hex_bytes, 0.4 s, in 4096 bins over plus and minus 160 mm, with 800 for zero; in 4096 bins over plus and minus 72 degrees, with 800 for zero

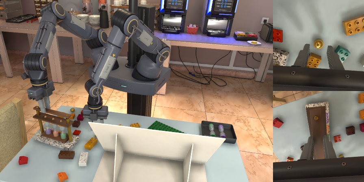R -397 568 849, 2 100 -1, 36 0 93, 19. L -174 692 873, 0 100 0, 100 0 -7, 38. Base. Camera 742, 1 48 88, 100 -3 0

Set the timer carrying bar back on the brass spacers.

8027EE7D18017FC80BFFF800800800800800800A8B800800800
